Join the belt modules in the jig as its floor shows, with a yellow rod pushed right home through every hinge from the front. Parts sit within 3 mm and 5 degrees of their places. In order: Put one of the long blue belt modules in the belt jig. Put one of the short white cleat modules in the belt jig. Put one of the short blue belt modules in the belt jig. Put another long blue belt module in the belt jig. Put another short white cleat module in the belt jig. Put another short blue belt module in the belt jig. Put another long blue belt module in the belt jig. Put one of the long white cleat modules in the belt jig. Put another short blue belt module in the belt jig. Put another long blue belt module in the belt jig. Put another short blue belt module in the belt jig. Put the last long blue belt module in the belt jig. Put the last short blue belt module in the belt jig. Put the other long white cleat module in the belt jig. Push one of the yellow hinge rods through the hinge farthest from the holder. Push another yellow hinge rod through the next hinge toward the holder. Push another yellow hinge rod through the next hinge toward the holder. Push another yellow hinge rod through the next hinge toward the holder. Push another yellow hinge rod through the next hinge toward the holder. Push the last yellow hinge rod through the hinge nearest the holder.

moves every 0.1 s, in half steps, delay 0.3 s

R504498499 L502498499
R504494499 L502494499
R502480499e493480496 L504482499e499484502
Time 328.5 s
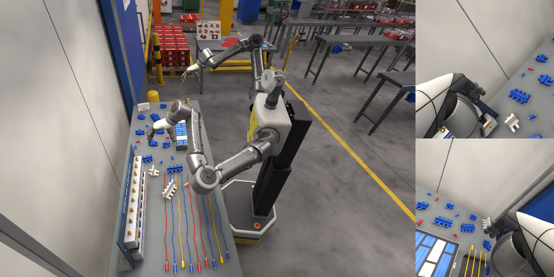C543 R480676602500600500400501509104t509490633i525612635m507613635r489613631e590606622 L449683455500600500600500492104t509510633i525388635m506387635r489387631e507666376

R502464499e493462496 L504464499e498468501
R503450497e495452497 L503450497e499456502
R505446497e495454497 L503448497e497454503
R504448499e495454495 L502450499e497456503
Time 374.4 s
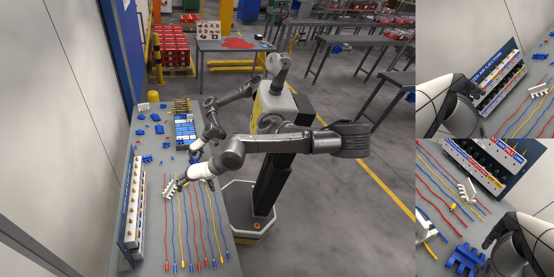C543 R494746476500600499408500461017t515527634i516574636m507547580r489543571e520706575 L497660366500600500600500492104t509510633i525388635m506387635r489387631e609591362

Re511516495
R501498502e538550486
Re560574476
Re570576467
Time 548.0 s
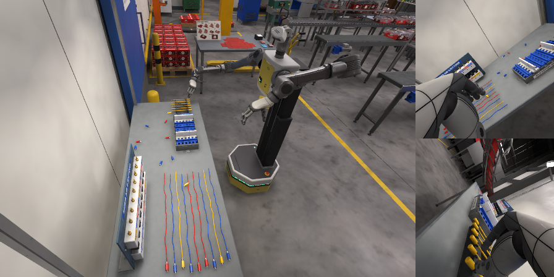C543 R471743665458582461516465408009t516533634i517569635m507547580r489543571e566701739 L571660475500600500599500516104t509510633i525388635m506387635r489387631e681590498

hold
hold
R500498500
hold
R502498499
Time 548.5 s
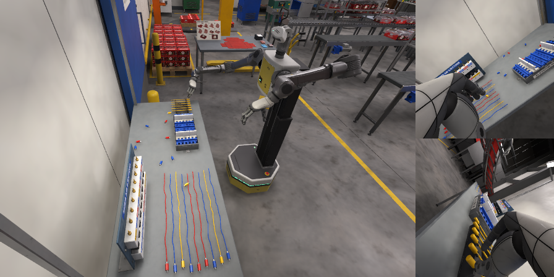C543 R471742665458582462516465408009t516533634i517569635m507547580r489543571e566701739 L572660475500600500599500516104t509510633i525388635m506387635r489387631e681590498

hold
hold
R504512501
R506526500
R506530500
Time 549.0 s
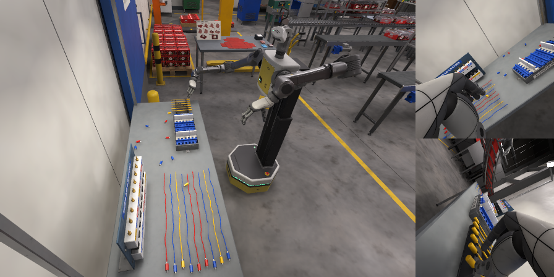C543 R471742665458582462516465408009t516533634i517569635m507547580r489543571e566701738 L572660475500600500599500516104t509510633i525388635m506387635r489387631e681590498

R504524501
R502514501
R502504501502500499500
hold
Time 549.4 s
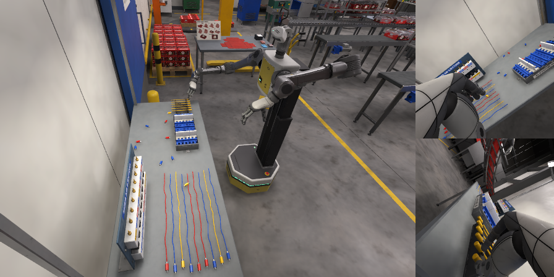C543 R472748665458582462516465408009t516533634i517569635m507547580r489543571e567704737 L572660475500600500599500516104t509510633i525388635m506387635r489387631e681590498

hold
hold
R501500502499500502500t500504500i500496500
hold
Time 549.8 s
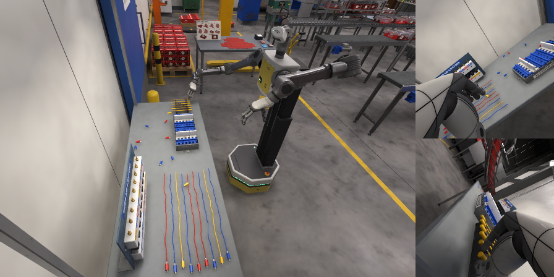C543 R472749665458583463516466407009t516533634i517569635m507547580r489543571e567704737 L572660475500600500599500516104t509510633i525388635m506387635r489387631e681590498

Ri500496500
Rt500503500i500496500
Rt500503500i500496500
Rt501503500i501496500
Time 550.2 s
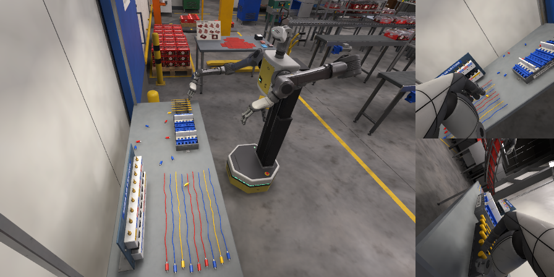C543 R472749665457582462516466407004t516536634i517565635m507547580r489543571e567704737 L572660475500600500599500516104t509510633i525388635m506387635r489387631e681590498

Ri501497499
Rt501509497i502491497m500500498r500501497
Rt501515494i502485494m500500496r500500497
Rt503516494i502485494r499497499
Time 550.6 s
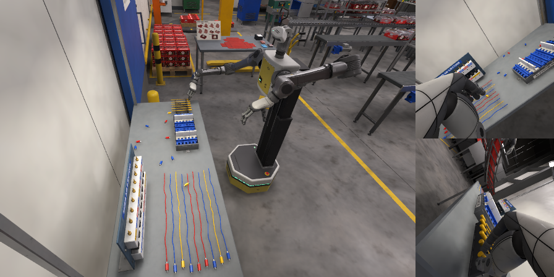C543 R472749665457582462516466407001t516538634i517563636m507547580r489543571e567704737 L572660475500600500599500516104t509510633i525388635m506387635r489387631e681590498

Rt503514495r499497499
Ri503485494r500497499
Rr500497500
hold
